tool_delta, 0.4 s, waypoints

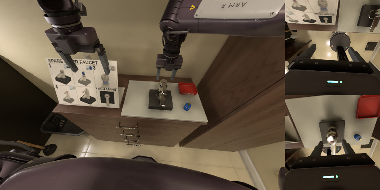R 121 340 393, 0 100 -1, 100 0 -8, 64. L -181 202 277, 0 100 0, 99 0 -13, 110. Base. Camera 558, 0 78 63, 100 0 0

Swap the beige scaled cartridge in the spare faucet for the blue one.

R500500533 L500500500 B500500500
